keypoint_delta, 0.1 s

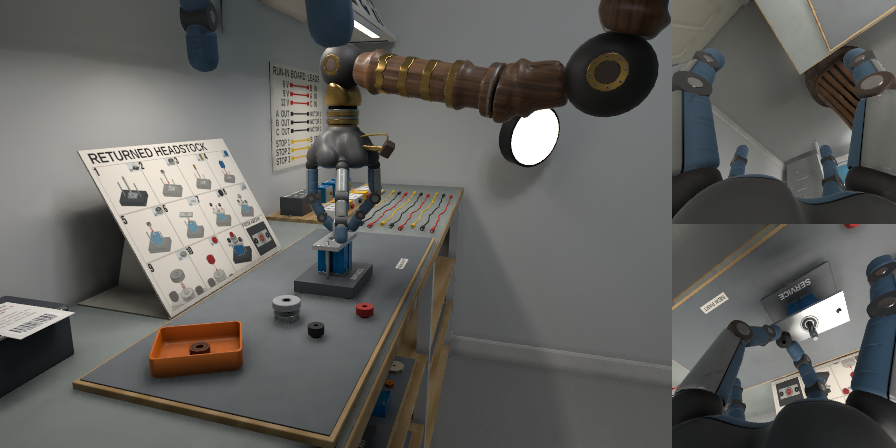R 14 200 871, 1 100 0, -100 1 4, 18, tips 0 -18 178, 131 0 169, 0 19 178, -131 0 170. L -112 -47 249, 0 100 0, 14 0 99, 195, tips 0 110 179, 110 0 179, 0 -110 179, -110 0 179. Base. Camera 322, 0 23 97, 100 0 0

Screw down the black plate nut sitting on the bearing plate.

R501500500481500492516499509t500510495i492500505m500485492r501500501 L500500500500500500500500500 B500500500
